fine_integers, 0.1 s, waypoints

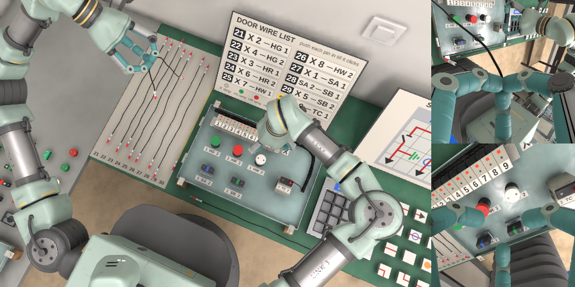R 509 -114 206, 0 3 -100, -86 -51 -2, 44, tips 0 -30 132, 26 15 132, -26 15 133. L 485 193 485, 1 -72 -70, 59 -56 59, 0, tips 0 6 133, 6 -4 134, -7 -4 134. Base. Camera 191 -98 1196, 24 11 -96, 41 -91 0
50888,-11438,20560,-27057,15393,294,4381,0,-3005,13244,2559,1512,13245,-2612,1465,13272,48496,19296,48490,22444,7332,-2931,0,0,641,13333,599,-422,13372,-673,-413,13389,0,0,0

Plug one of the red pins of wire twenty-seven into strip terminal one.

50332,-2912,26560,-25117,14312,2049,4422,0,-3016,13304,2551,1524,13285,-2549,1526,13285,46540,15122,54490,20953,6685,-3374,0,0,152,13011,-10,-43,12930,-23,-39,12902,11,68,0
